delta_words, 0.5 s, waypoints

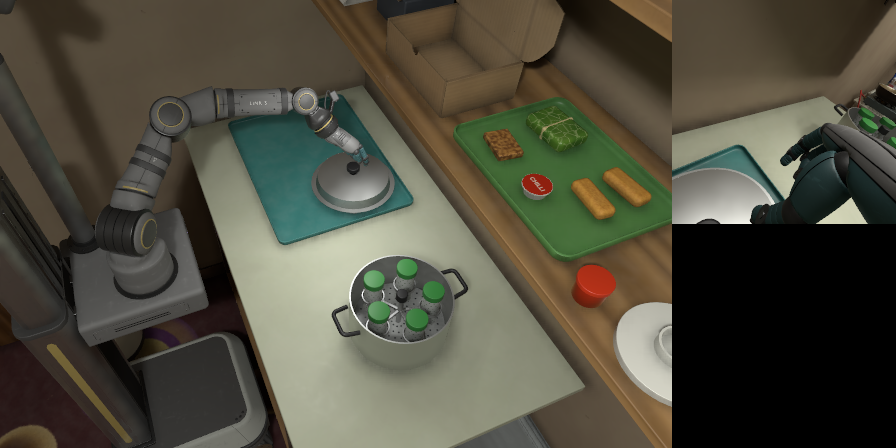R 49 991 1075, 27 93 26, 70 0 -71, 32, tips 13 8 104, 13 70 105, 5 37 62. Base. Camera 1952, 0 76 65, 100 1 0

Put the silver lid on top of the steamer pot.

R left 15 down 57 away 47 ccw 2 close 1t500500500i500500500m500500499 B500500500
